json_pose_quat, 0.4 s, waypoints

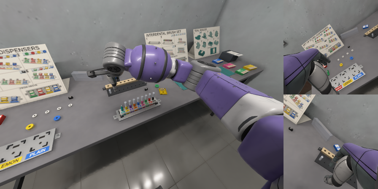R 587 -69 124, 3 0 -100, 100 0 3, 14, tips 15 26 125, 15 68 126, 7 42 70, -10 40 63. L 379 358 322, 0 0 -100, -100 0 0, 96, tips 15 12 123, 21 -106 124, 4 -106 125, -13 -107 122. Base. Head -25 45. Camera 185 -35 441, 64 -31 -70, -43 -90 0
{"right": {"position": [0.587, -0.069, 0.124], "rotation": [0.009, 0.708, 0.706, 0.010], "gripper": 0.014, "thumb": [0.015, 0.026, 0.125], "index": [0.015, 0.068, 0.126], "middle": [0.007, 0.042, 0.070], "ring": [-0.010, 0.040, 0.063]}, "left": {"position": [0.379, 0.358, 0.322], "rotation": [0.000, -0.707, 0.707, 0.000], "gripper": 0.096, "thumb": [0.015, 0.012, 0.123], "index": [0.021, -0.106, 0.124], "middle": [0.004, -0.106, 0.125], "ring": [-0.013, -0.107, 0.122]}, "base": [0.000, 0.000, 0.000], "head": [-0.445, 0.778]}

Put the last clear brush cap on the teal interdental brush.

{"right": {"position": [0.676, -0.045, 0.084], "rotation": [0.018, 0.711, 0.702, 0.016], "middle": [0.007, 0.044, 0.073], "ring": [-0.010, 0.040, 0.065]}, "head": [-0.428, 0.773]}
